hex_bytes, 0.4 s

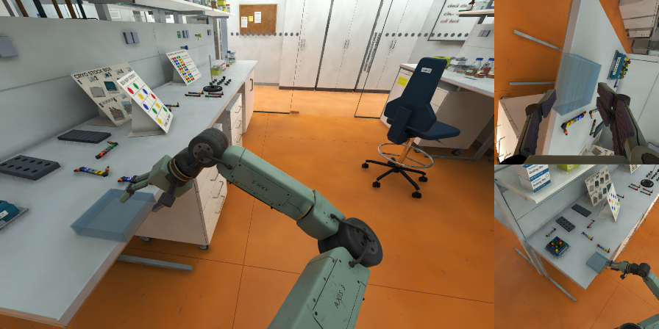R -267 364 360, -76 65 1, -64 -76 -13, 70. Base. Camera 453, 0 57 82, 100 0 0

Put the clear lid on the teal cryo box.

84C6AB7D754A6CD9BB6B3800800800
